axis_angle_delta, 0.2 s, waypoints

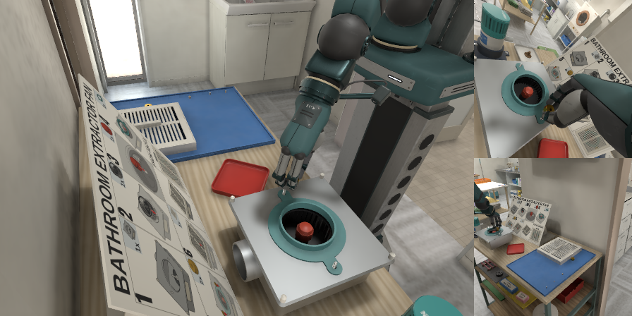R 554 254 136, -1 -1 -100, 90 44 -1, 13, tips 15 32 124, 21 60 125, 4 59 126. Base. Camera 837 544 496, -38 -67 -64, -89 45 5

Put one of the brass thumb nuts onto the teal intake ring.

position: 0.6 5.9 -0.1; rotation: 0.07 -0.08 0.99 4.8; gripper: 0.0; thumb: 0.1 1.4 -0.4; index: -0.1 -0.7 -0.2; middle: 0.0 -0.6 -0.2
